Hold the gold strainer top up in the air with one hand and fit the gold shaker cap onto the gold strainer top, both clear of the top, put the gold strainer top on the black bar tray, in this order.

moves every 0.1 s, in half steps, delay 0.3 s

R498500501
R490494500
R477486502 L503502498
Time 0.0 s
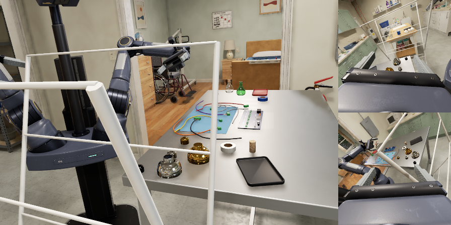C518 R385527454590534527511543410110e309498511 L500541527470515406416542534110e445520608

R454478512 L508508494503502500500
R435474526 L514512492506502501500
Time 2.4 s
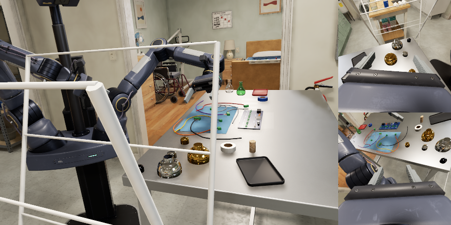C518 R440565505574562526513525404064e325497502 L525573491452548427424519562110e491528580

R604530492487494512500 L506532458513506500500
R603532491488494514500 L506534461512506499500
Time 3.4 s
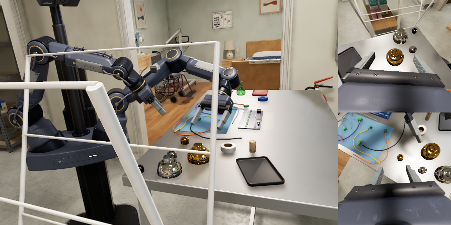C518 R493584502554583517519507402064e387515504 L527593471445562443430504572110e506540561

R536570501490496510500 L489518496506502501500
R518552504492498506500 L492512499
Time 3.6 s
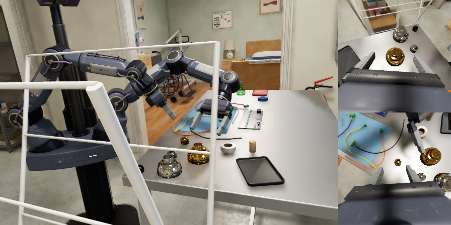C518 R503593502548587514522504403064e397524506 L525598470444564446432502573110e507542559

R506528501 L493506500
R498512501
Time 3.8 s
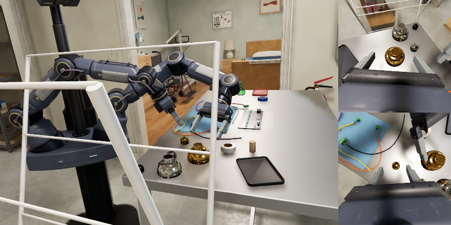C518 R507600502544589512523501403064e403532508 L524600469444564448432500573110e508542558

R497500500
L498498501
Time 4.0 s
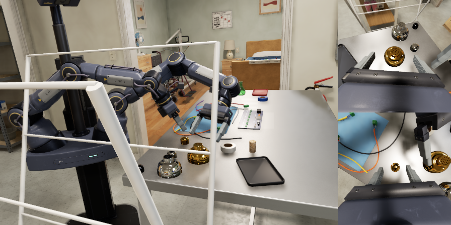C518 R507602502544589511523500403064e405535508 L524600469444564448432500573110e508543558

hold
hold
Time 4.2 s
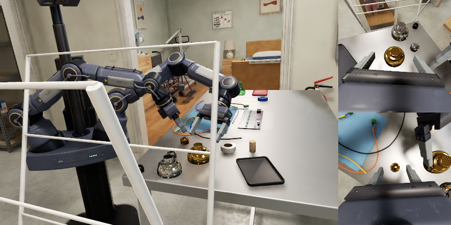C518 R507603502544589511523500403064e405535508 L524601469444564448432500573110e508543558

R497498502
R495496504 L497496502
hold
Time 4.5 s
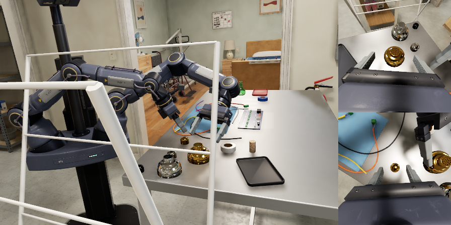C518 R507603502544589511523500403064e405535508 L524601469444564448432500573110e508543558

L497496502
hold
hold
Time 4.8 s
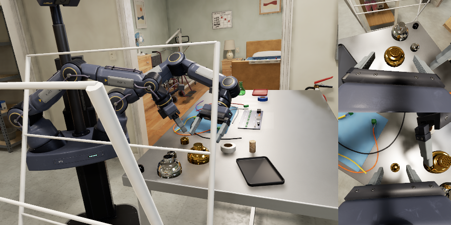C518 R507602502544589511523500403064e405535508 L524600469444564448432500573110e508543558

R498508501 L493506498
R501518502 L488518494
R504532502 L482536489
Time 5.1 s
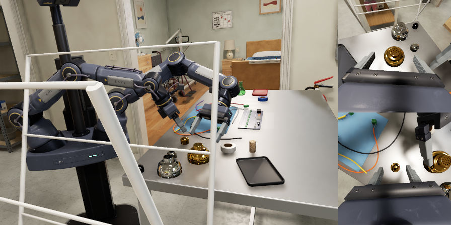C518 R507602502544589511523500403064e405535508 L524600469444564448432500573110e508543558

R507540502 L479550486502500499500e509518488
R508546504 L478554484e509518486
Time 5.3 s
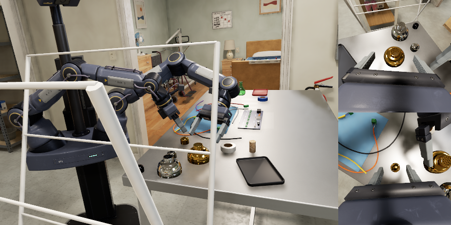C518 R507604502544589511523500403064e405536508 L523602468444564448432500573110e508543558

R508540504 L479546486
R505530504 L483534490
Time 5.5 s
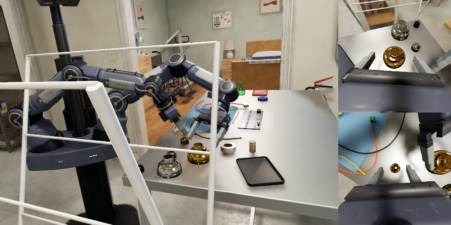C518 R508609502544589511523500403064e407538508 L521608467444565448432500573110e509545557

R502518503 L491522494
R500510503 L493512498
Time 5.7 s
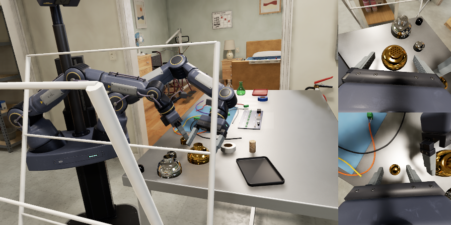C518 R509613502544589511523500403064e408541508 L519613465444565448432500573110e510547556

R498506501 L494506499
hold
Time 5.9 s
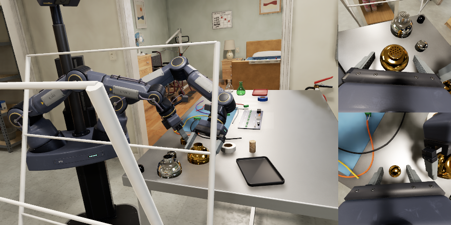C518 R510615503544589511523500403064e409542508 L518616464444565448432500573110e511548555

L498500501
R497498502500498500460 L498498501500500500460
